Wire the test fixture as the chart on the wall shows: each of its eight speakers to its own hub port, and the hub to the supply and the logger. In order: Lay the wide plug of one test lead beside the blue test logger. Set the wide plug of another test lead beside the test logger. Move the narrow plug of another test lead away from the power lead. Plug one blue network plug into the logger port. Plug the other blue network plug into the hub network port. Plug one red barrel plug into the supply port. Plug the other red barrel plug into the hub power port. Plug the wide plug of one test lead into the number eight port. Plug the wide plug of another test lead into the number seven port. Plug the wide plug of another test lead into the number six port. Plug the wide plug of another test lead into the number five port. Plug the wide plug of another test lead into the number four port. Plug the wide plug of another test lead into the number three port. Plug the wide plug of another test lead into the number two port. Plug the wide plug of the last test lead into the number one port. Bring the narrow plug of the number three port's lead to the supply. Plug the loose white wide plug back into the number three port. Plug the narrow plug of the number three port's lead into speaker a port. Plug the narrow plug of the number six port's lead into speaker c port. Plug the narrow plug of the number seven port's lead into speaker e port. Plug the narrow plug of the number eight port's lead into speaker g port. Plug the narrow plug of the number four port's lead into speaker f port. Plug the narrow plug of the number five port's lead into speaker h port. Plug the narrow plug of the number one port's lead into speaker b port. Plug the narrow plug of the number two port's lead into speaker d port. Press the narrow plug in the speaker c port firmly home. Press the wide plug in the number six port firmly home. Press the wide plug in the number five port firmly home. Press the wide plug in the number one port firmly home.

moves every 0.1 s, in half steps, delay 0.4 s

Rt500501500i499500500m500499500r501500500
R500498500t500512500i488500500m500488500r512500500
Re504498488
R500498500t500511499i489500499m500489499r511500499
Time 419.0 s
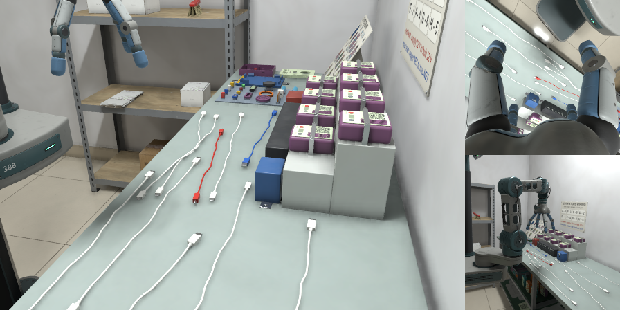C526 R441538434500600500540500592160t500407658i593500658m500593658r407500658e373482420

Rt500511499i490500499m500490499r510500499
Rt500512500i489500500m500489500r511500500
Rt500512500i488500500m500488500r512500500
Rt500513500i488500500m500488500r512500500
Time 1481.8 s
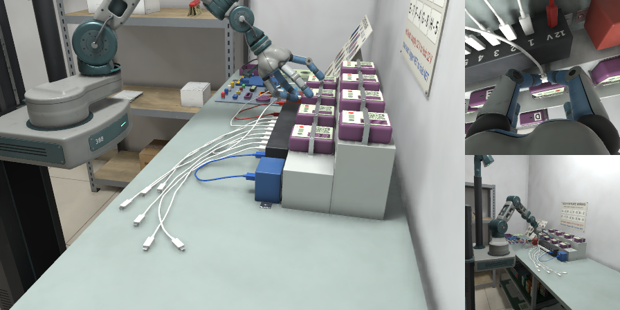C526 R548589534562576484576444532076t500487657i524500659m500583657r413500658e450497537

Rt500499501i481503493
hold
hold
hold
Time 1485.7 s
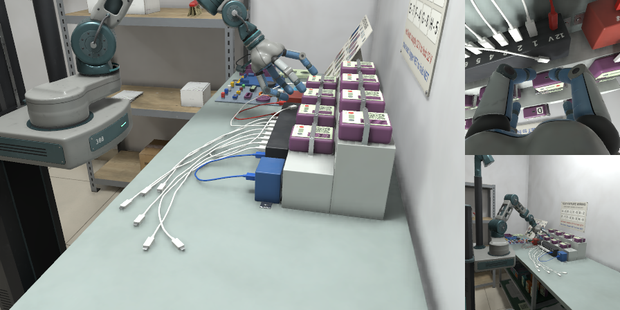C526 R543584535563576484576444532081t500474658i526500658m500574657r421500658e444493537

R494496495495470502500m500488500r511500500
R497500496493466501500m500488500r512500500
R496500498494466499500m500488500r512500500
R498500499494464499500m500488500r512500500
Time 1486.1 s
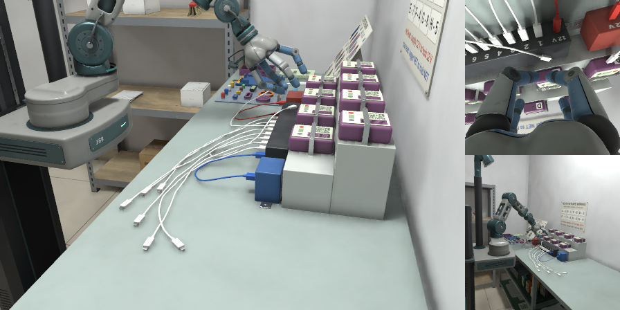C526 R538581534564576488574445539064t500479658i521500658m500562657r431500658e439491535

R500500496494464499500m500488500r512500500
R500502496494464499500m500488500r512500500
R497500496494464499500m500488500r512500500
R497500496495464497500m500488500r512500500
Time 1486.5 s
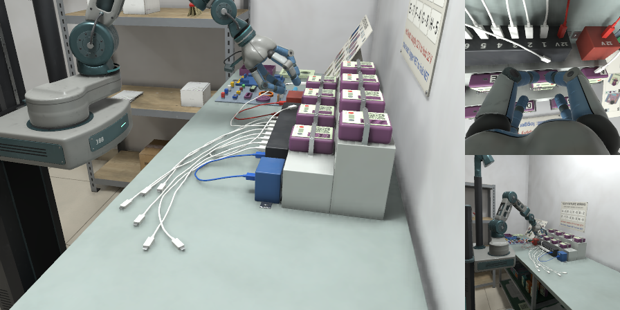C526 R538581534565576500562448559050t500479658i520500658m500548658r445500657e437489531

R499500497496464498500m500488500r512500500
R499502497496464498500m500488500r512500500
R499502497495464497500m500494500r512500500
R499502497496464495500t500501499i499500499m500499499r506500499
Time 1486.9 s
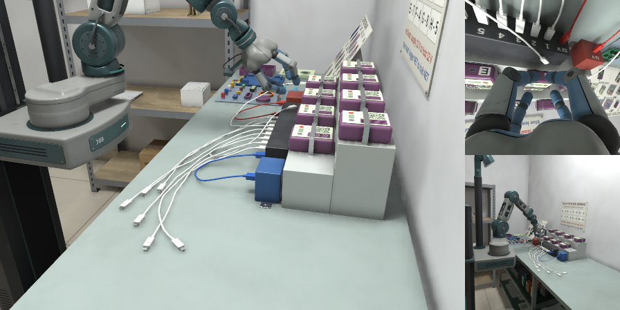C526 R537581534564576513543451576035t500479658i520500658m500534658r459500658e438488525

R499500497496466495500t500504498i494500497m500495497r503500498
R499500497497470496500t500501500i500500499m500498500r505500500
R499500497496478498500t500499501
R499502497498486499500t500498501i503500501
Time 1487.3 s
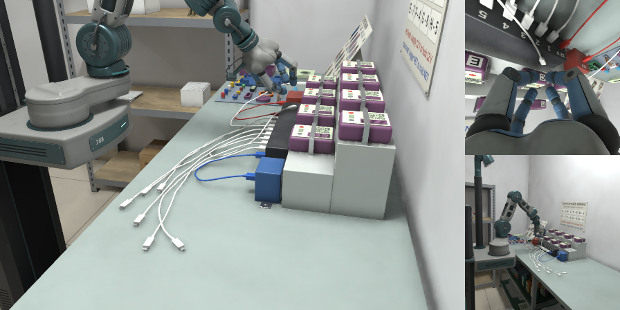C526 R537581534560575527520453586024t500479658i520500658m500522658r474500658e442488520

R500500500500492500500
hold
R500500500
hold
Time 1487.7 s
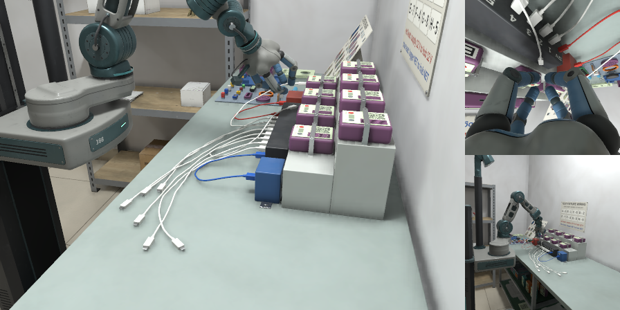C526 R537582534556575536501456590021t500480658i519500657m500520657r479500657e446488514

hold
R503506499
R504514500
R509526500e517514502
R513536502501502498500
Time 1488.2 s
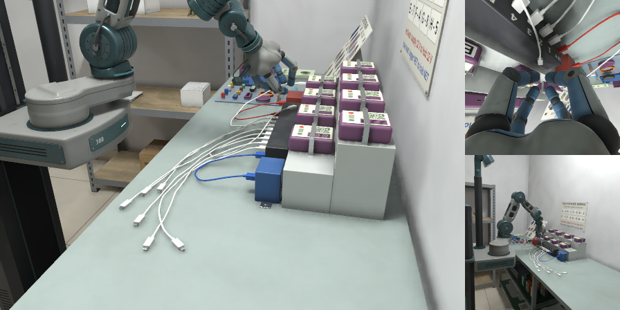C526 R537582534555575537500455590022t500480658i520500657m500521658r479500657e447488514

R513538502
R512536499
R509528500
R505520503
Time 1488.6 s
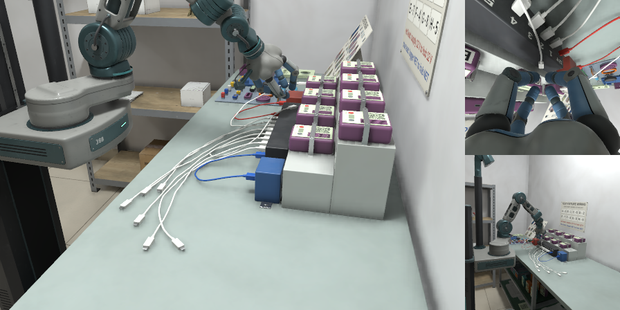C526 R538586534555575537500455589022t500480658i520500657m500520658r479500657e449490514

R504516502
R504514502
R502508501
R502506501
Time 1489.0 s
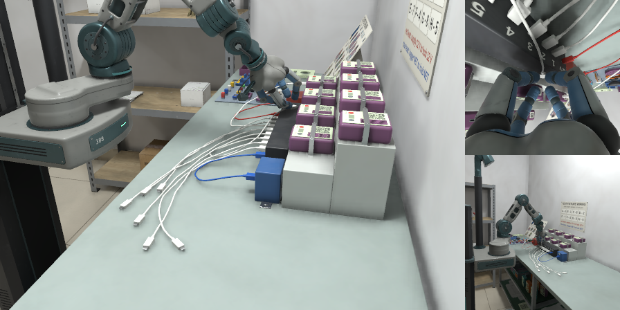C526 R541593534556574537500455589022t500480658i520500657m500520658r479500657e455493513

hold
hold
Ri502500501
Ri503500502
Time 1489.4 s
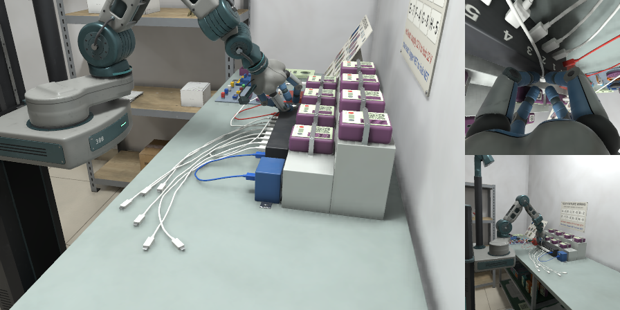C526 R541595535556574537500455589021t500480657i519500657m500520658r479500657e457495512

Rt500504500i498500501m500495500r505500500
Ri497500501
Rt500504500i497500501m500495500r505500500
Rt500504500i497500501m500495500r505500500
Rt500504501i496500501m500495500r505500500
R500500500t500504500i496500500m500495500r505500500
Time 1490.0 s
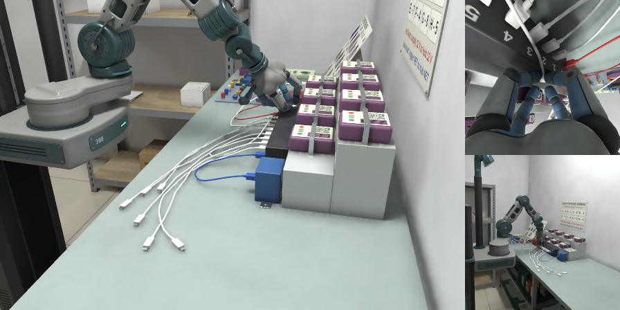C526 R541595535556574537500455589016t500483657i517500657m500518658r482500658e457495512

Rt500505500i495500500m500495500r505500500
Rt500506500i494500500m500494500r506500500
Rt500506499i493500499m500493499r507500499
Rt500508498i492500498m500491498r508500498
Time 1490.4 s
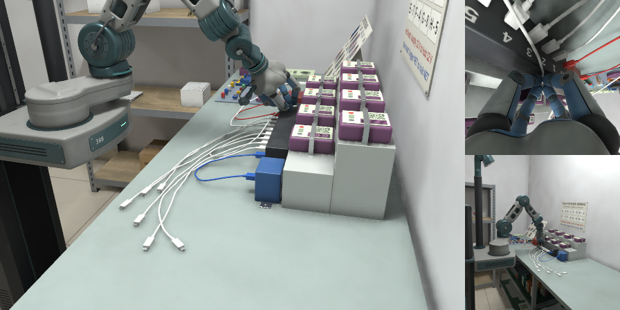C526 R541595535556574537500455589005t500488658i512500658m500512658r487500658e457495512

Rt500508498i491500498m500490498r510500498
Rt500507497i491500496m500490495r510500495
Rt500511494i485500492m500484491r516500491
Rt500514492i480500489m500479488r521500488
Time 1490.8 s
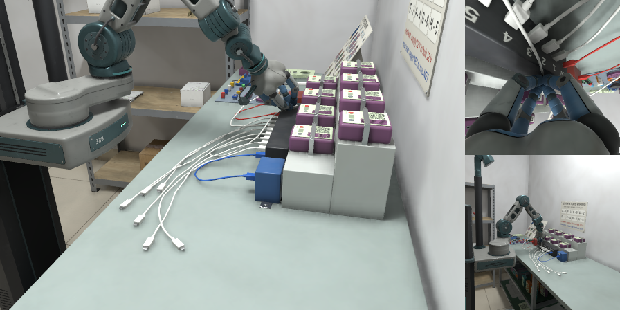C526 R541595535556574537500455589001t500491659i510500660m500511660r489500660e457495512

hold
hold
R497500496500504500500
R495500493500510500500t500511495i485500492m500484492r516500492
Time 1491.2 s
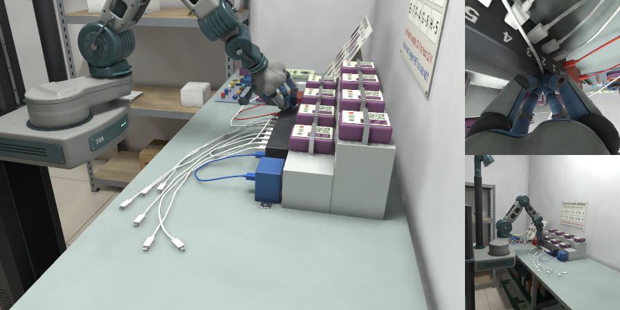C526 R541595535556574537500455589000t500492659i509500660m500510660r489500660e457495512

R492500489500518500500t500509496i488500494m500487494r513500494
R489500483500524500500
R486500479498530499500i488500494
R487500478498532499500m500486493r514500493
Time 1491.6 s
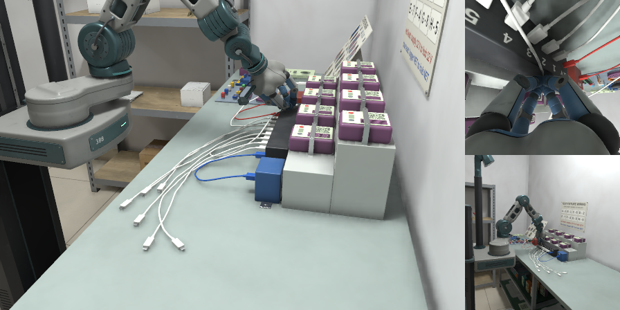C526 R541595534557574536502455589000t500492659i509500660m500510660r489500660e457495513

R486500479500534500500
R487500478500534500500t500510495i486500493m500485492r516500492
R486502475499534502500t500511494i484500492m500483491r517500491
R485502477499534502500t500512493i483500490m500482490r518500490
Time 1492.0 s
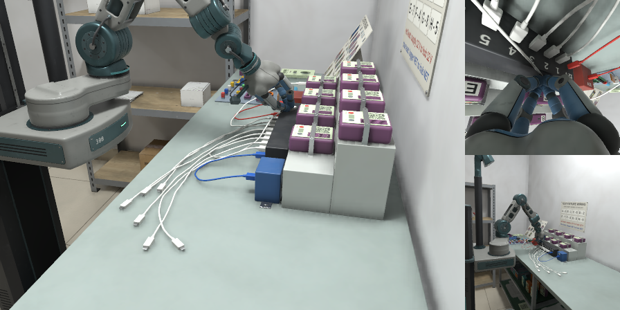C526 R538595530563574523521455587000t500492660i510500660m500510661r489500661e451493517

R486502479500532500500t500514493i481500490m500481490r519500490
R489502483498528499500i480500489m500480489r520500489
R492502485497522501500t500514493
R496502491499514502500t500514492
